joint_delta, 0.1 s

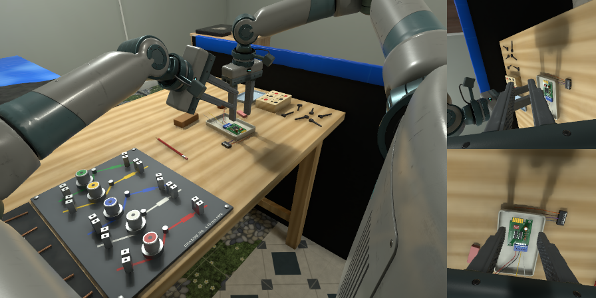R joints -37 114 27 108 103 -70 47, 523 -501 76, 5 -1 -100, 31 95 1, 57. L joints 87 0 -79 93 102 -45 73, 469 -336 203, -21 -82 -54, 14 52 -84, 24. Torso joints 582. Camera 161 215 467, 43 -72 -55, -86 -50 -1

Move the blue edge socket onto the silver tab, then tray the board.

R568489496539516447523500
